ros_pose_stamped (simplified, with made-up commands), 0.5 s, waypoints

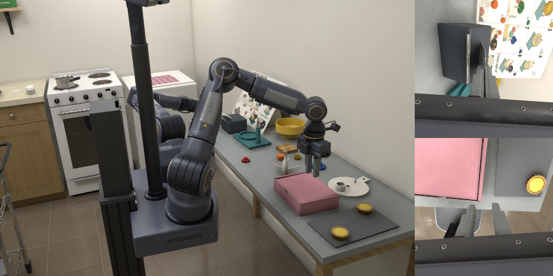R 488 -169 177, 1 -2 -100, 24 -97 2, 25. L 412 724 119, 92 8 -39, 39 3 92, 0. Base. Camera -111 -1188 786, 21 90 -38, 97 -25 -5
right_pose: {position: {x: 0.4880, y: -0.1687, z: 0.1766}, orientation: {x: 0.993, y: 0.120, z: 0.002, w: 0.008}}
right_gripper: {position: 0.0254}
left_pose: {position: {x: 0.4125, y: 0.7240, z: 0.1187}, orientation: {x: 0.564, y: 0.615, z: 0.406, w: 0.373}}
left_gripper: {position: 0.0000}
base: {forward: 0.0000, left: 0.0000, turn_left: 0.000}

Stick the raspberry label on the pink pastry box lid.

right_pose: {position: {x: 0.4881, y: -0.1686, z: 0.1766}, orientation: {x: 0.993, y: 0.120, z: 0.002, w: 0.008}}
left_pose: {position: {x: 0.4168, y: 0.6581, z: 0.1876}, orientation: {x: 0.569, y: 0.614, z: 0.401, w: 0.372}}
base: {forward: 0.0000, left: 0.0002, turn_left: 0.000}
